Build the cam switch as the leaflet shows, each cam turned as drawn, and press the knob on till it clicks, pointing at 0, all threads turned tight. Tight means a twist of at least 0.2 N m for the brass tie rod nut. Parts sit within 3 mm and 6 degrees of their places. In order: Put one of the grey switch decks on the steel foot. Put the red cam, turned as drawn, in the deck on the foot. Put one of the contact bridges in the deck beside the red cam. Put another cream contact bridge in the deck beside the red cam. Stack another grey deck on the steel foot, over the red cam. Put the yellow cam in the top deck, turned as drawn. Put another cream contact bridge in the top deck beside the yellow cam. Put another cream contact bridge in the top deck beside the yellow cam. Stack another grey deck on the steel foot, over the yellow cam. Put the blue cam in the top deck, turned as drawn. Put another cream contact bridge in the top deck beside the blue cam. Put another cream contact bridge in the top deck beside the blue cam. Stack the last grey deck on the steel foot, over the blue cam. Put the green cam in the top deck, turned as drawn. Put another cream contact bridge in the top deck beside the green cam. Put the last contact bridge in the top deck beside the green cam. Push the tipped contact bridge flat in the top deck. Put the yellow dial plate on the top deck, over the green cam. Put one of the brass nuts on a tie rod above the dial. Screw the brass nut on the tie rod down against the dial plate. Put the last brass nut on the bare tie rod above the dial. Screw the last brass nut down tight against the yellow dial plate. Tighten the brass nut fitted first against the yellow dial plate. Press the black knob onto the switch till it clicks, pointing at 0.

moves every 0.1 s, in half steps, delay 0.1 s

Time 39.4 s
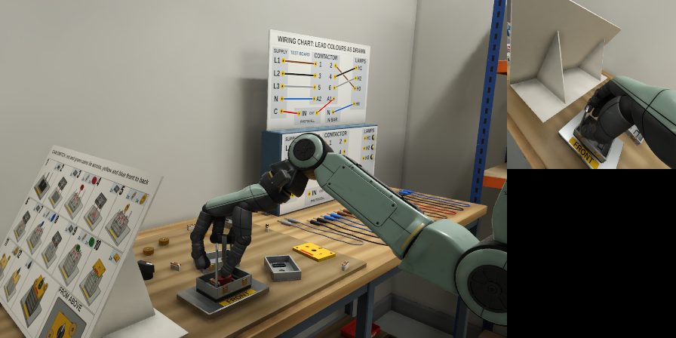C511 R488577425476594475411489543029t519530649i531577650m508579650r487549577e586558371

R500412504t500503500i500501500
R501414512498498499500t500501500i500503500m500502500r500500502
R506430537498494499500t500499500i500503500
R509452565500488500500
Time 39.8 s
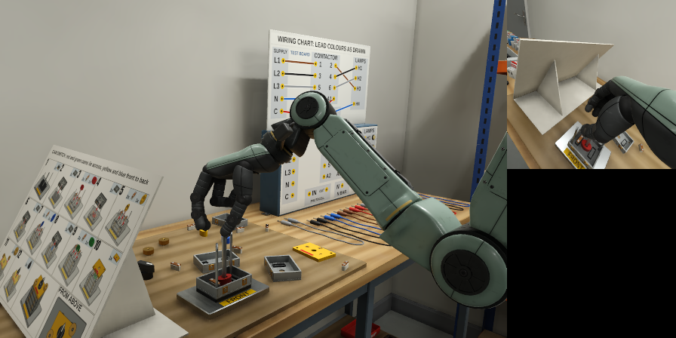C511 R488558427477594475410489543029t520532649i531579650m508580650r487549579e580556377

R511488584500486500500m500501500
R513518594500486500500
R514540595500486500500
R513550592500488500500
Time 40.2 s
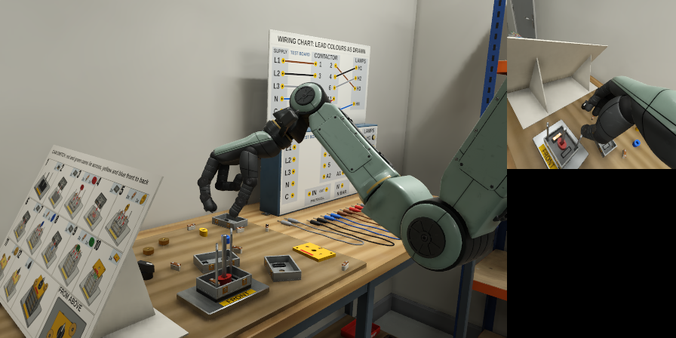C511 R491557446479594472406489533031t519531649i531581650m508581650r487549580e575550392

R513556590500488500500
R513556585502488501500
R512556578502490501500
R510554573503490499500
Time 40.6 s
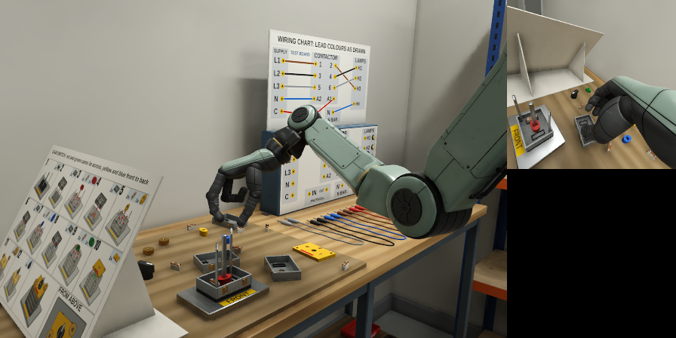C511 R493570465482594470403489524031t519531649i531581650m508582650r487549580e573543405

R509550565503490499500
R508546556503492499500
R507544548502494501500
R507542539502496501500
